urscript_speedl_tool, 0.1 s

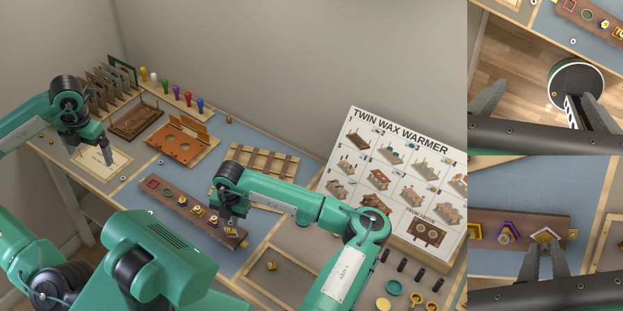R -22 1093 747, 0 100 -1, 93 0 -36, 17. L -395 851 802, 1 100 0, 93 0 -37, 110. Base. Camera 1166, -1 73 68, 100 1 0

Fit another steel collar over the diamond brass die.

speedl(in_tool([0.000, 0.000, 0.000, 0.00, 0.00, 0.00]), a=5) # right
rq_move(254) # right
speedl(in_tool([0.000, 0.000, 0.000, 0.00, 0.00, 0.00]), a=5) # left
rq_move(0) # left
set_base([0.000, 0.000, 0.00])
